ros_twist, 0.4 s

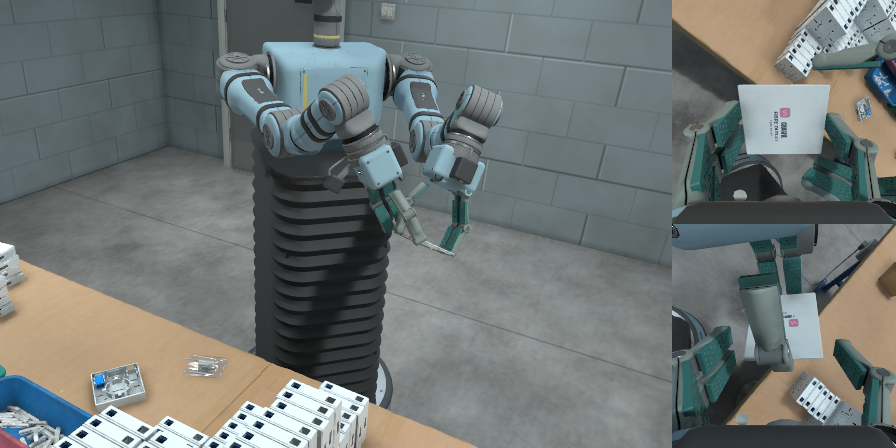R 588 -18 301, 23 43 -87, 97 -6 23, 99. L 592 15 288, 31 -46 -83, -16 -89 43, 83. Camera 1341 -380 699, -86 28 -43, 29 96 4

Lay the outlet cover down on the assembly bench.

right_twist: {linear: {x: -0.001, y: 0.036, z: -0.003}, angular: {x: 0.00, y: 0.00, z: 0.00}}
right_gripper: {position: 0.099}
left_twist: {linear: {x: 0.000, y: 0.000, z: 0.000}, angular: {x: 0.00, y: 0.00, z: 0.00}}
left_gripper: {position: 0.074}
